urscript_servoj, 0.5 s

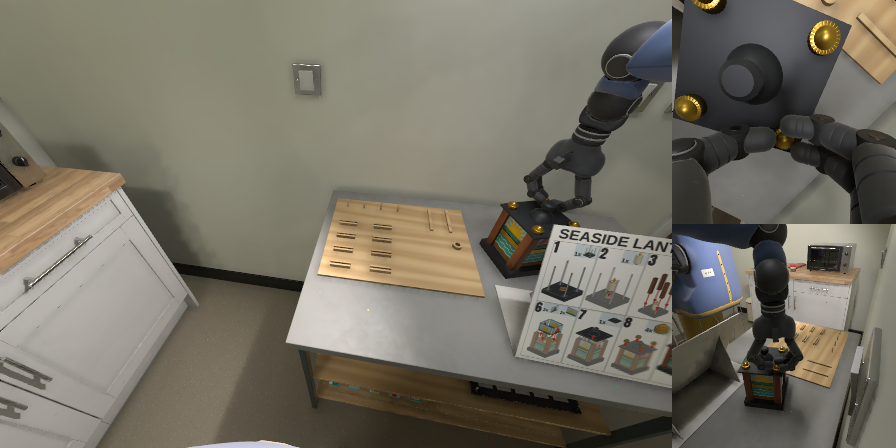R joints 122 37 -128 90 -73 24 96, 849 -338 171, 1 -1 -100, 74 67 0, 8, tips 0 -19 158, 15 6 157, -15 18 162. Torso joints 590. Base. Camera 134 21 612, 70 24 -68, 32 -95 0
servoj([2.1242, 0.6496, -2.2257, 1.5647, -1.2759, 0.4199, 1.6690])
rq_move(241)
set_thumb([0.000, -0.019, 0.158])
set_index([0.015, 0.006, 0.157])
set_middle([-0.015, 0.018, 0.162])
set_torso([0.590])
set_base([0.000, 0.000, 0.0000])

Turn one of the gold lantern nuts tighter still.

servoj([2.0950, 0.6600, -2.1756, 1.5476, -1.3172, 0.4015, 2.0976])
rq_move(255)
set_thumb([0.000, -0.007, 0.152])
set_index([0.015, 0.007, 0.158])
set_middle([-0.015, -0.002, 0.150])
set_torso([0.589])
set_base([0.000, 0.000, -0.0001])
